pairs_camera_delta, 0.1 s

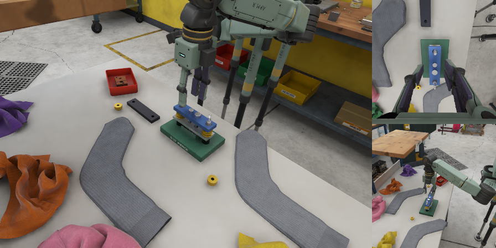R 13 -73 601, -7 75 66, 70 -43 57, 48. Base. Camera 480, 7 -75 -66

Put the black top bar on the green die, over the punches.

position x=-40 y=-30 z=+10 rotation rx=+0.0 ry=+0.0 rz=-0.1 grip=+8 | base forward=+0 left=+0 turn_left=+0.0
